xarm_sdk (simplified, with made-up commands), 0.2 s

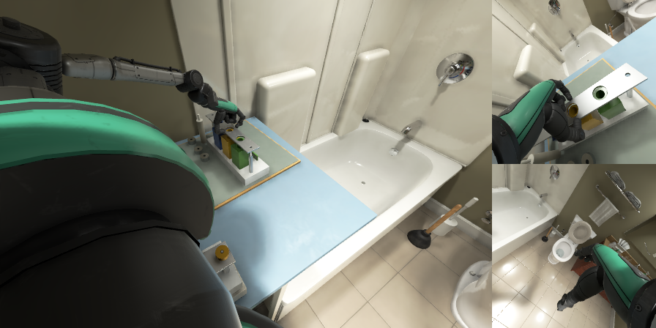R 423 -420 512, 0 0 -100, 100 0 0, 96, tips 15 -12 123, 21 106 124, 4 106 125, -13 107 122, -28 104 102. L 407 566 154, -1 -3 -100, -99 11 0, 27, tips 17 -19 107, 17 -76 108, 7 -45 63, -10 -43 56, -22 -42 51. Base. Head 50 42. Camera 68 64 557, 46 56 -69, 76 -65 -2
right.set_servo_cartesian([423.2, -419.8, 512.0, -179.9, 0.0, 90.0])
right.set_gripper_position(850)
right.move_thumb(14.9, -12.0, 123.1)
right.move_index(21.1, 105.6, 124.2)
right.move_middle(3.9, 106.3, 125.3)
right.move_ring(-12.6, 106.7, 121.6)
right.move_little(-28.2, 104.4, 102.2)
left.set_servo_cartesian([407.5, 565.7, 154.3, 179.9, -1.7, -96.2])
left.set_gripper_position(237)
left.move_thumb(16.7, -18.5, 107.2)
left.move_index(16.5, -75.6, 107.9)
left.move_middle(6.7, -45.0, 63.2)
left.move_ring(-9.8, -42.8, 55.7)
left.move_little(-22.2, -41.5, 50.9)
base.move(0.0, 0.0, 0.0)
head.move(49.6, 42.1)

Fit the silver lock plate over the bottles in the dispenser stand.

right.set_servo_cartesian([423.2, -420.1, 512.0, -179.9, 0.0, 90.0])
left.set_servo_cartesian([407.6, 566.1, 149.9, 179.9, -1.5, -96.0])
left.set_gripper_position(100)
left.move_thumb(16.6, -28.0, 104.6)
left.move_index(18.1, -65.2, 103.9)
left.move_middle(6.8, -45.0, 63.4)
left.move_ring(-9.8, -42.9, 55.3)
left.move_little(-21.8, -41.6, 51.5)
base.move(0.0, 0.1, 0.0)
head.move(49.5, 42.0)
